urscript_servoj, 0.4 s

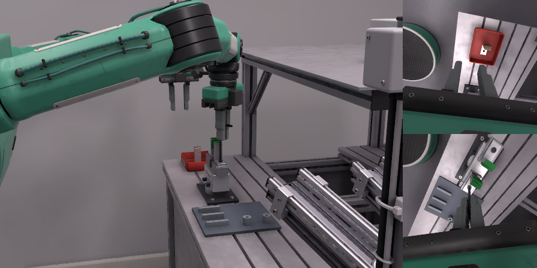R joints 106 4 -104 75 -70 82 117, 619 72 171, -2 0 -100, 77 63 -1, 5. L joints 95 61 -85 101 94 -98 128, 575 371 188, 0 -1 -100, 100 -4 0, 28. Torso joints 550. Base. Camera 289 -1053 473, 23 94 -25, 97 -24 -1
servoj([1.8504, 0.0762, -1.8229, 1.3006, -1.2227, 1.4337, 2.0476]) # right
rq_move(244) # right
servoj([1.6639, 1.0721, -1.4883, 1.7663, 1.6461, -1.7128, 2.2345]) # left
rq_move(190) # left
set_torso([0.550])
set_base([0.000, 0.000, 0.0000])

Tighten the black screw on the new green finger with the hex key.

servoj([1.8951, 0.0745, -1.8833, 1.3255, -1.1693, 1.3857, 2.7443]) # right
rq_move(255) # right
set_base([0.000, 0.000, -0.0003])
